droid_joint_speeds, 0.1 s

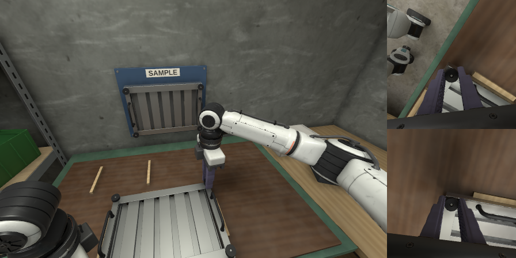R joints 74 34 -71 90 77 -100 145, 503 -175 62, 0 0 -100, -100 3 0, 25. L joints 97 44 -102 132 89 -82 -146, 318 149 61, 0 1 -100, 80 59 0, 25. Torso joints 395. Base. Camera 156 -25 507, 82 -24 -52, -28 -96 0

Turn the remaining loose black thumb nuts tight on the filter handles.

[-0.03, 0.01, 0.03, 0.02, -0.03, 0.00, 0.43, 0.69, 0.09, -0.07, -0.11, 0.00, 0.00, 0.04, -0.34, 0.69, 0.003, 0.000, 0.000, 0.00]
